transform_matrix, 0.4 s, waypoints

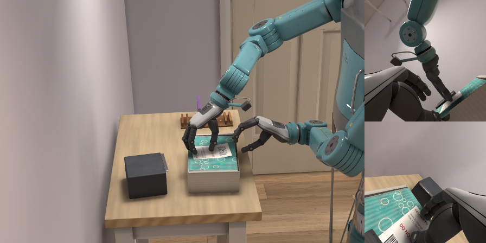R 546 -34 906, 5 8 -100, 96 28 8, 38, tips 17 19 125, 21 72 125, 4 71 125. L 435 -18 927, 85 2 -53, -53 -5 -85, 34, tips 16 -16 125, 21 -66 125, 4 -65 126. Base. Camera 687 1530 1798, -5 -89 -45, -100 8 -4
right matrix: -0.284 0.957 0.054 0.546 0.957 0.279 0.084 -0.034 0.065 0.075 -0.995 0.906; gripper: 0.038; thumb: 0.017 0.019 0.125; index: 0.021 0.072 0.125; middle: 0.004 0.071 0.125
left matrix: 0.042 -0.525 0.850 0.435 -0.999 -0.047 0.021 -0.018 0.029 -0.850 -0.527 0.927; gripper: 0.034; thumb: 0.016 -0.016 0.125; index: 0.021 -0.066 0.125; middle: 0.004 -0.065 0.126
base: 0.000 0.000 0.000

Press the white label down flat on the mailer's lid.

right matrix: -0.283 0.957 0.061 0.539 0.957 0.278 0.081 -0.036 0.060 0.081 -0.995 0.915; gripper: 0.033; thumb: 0.014 0.023 0.125
left matrix: -0.005 -0.619 0.786 0.441 -1.000 -0.006 -0.011 0.051 0.012 -0.786 -0.618 0.953; gripper: 0.053; thumb: 0.015 -0.011 0.124; index: 0.021 -0.079 0.125; middle: 0.004 -0.079 0.126
